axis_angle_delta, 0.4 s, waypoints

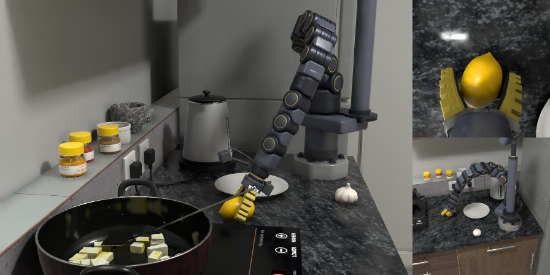R 442 139 921, 47 -19 -86, -51 -86 -9, 69. Camera 1143 986 1360, -57 -79 -23, -81 59 0

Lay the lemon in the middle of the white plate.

position: 0.1 0.0 0.0; rotation: 0.45 -0.86 0.24 0.2; gripper: 4.5
